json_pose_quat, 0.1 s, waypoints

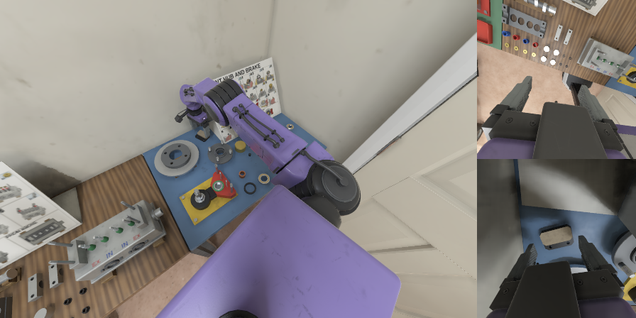R 652 -336 47, 0 0 -100, -99 -12 0, 84. L 420 429 379, 0 0 -100, 0 -100 0, 94. Base. Head -46 56. Camera 99 -51 659, 39 -40 -83, -72 -70 0
{"right": {"position": [0.652, -0.336, 0.047], "rotation": [0.001, -0.750, 0.662, 0.001], "gripper": 0.084}, "left": {"position": [0.420, 0.429, 0.379], "rotation": [0.000, -1.000, 0.000, 0.000], "gripper": 0.094}, "base": [0.000, 0.000, 0.000], "head": [-0.800, 0.982]}

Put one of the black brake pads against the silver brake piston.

{"right": {"position": [0.651, -0.336, 0.014], "rotation": [0.001, -0.755, 0.656, 0.000]}, "left": {"position": [0.421, 0.430, 0.379]}, "head": [-0.798, 0.981]}
